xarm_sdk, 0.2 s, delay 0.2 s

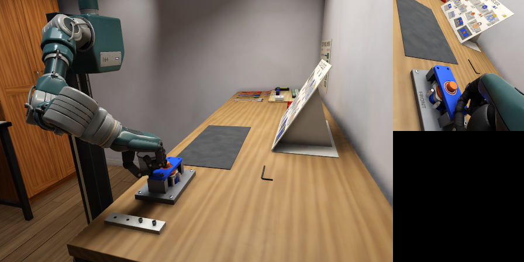R 540 -446 56, 12 14 -98, 65 74 18, 0, tips 16 38 106, 20 50 106, 7 44 71, -10 42 63, -22 41 57. Base. Camera 832 -896 318, -35 89 -30, 94 35 -6
arm.set_servo_cartesian([539.9, -445.5, 56.4, 169.6, -0.1, 138.8])
arm.set_gripper_position(0)
arm.move_thumb(15.7, 38.4, 106.0)
arm.move_index(20.0, 49.6, 106.4)
arm.move_middle(6.5, 44.2, 70.9)
arm.move_ring(-9.8, 42.1, 62.8)
arm.move_little(-22.2, 40.6, 56.5)
base.move(0.0, 0.0, 0.0)

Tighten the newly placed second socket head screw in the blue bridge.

arm.set_servo_cartesian([540.2, -443.9, 56.2, 169.6, -0.2, 138.8])
arm.move_thumb(19.5, 34.0, 106.2)
arm.move_index(18.6, 57.5, 108.2)
arm.move_middle(6.5, 44.1, 70.6)
arm.move_ring(-9.8, 42.1, 62.5)
arm.move_little(-21.9, 40.6, 56.1)
base.move(-0.1, 0.0, 0.0)
